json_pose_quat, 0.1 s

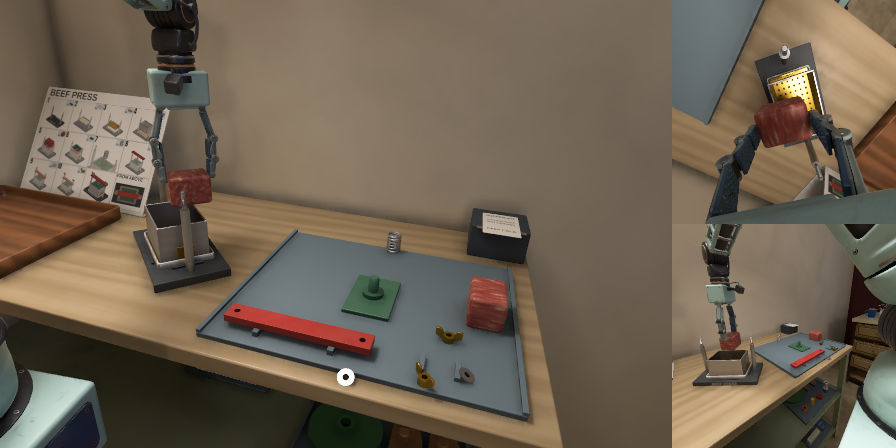R 576 47 185, 0 -1 -100, -63 78 0, 77. Base. Camera -173 -371 440, 90 15 -40, 18 -98 5
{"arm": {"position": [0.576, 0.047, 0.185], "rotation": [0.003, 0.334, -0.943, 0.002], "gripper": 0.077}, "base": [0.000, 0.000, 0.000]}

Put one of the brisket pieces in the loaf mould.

{"arm": {"position": [0.582, 0.085, 0.178], "rotation": [0.002, 0.350, -0.937, 0.001], "gripper": 0.075}}
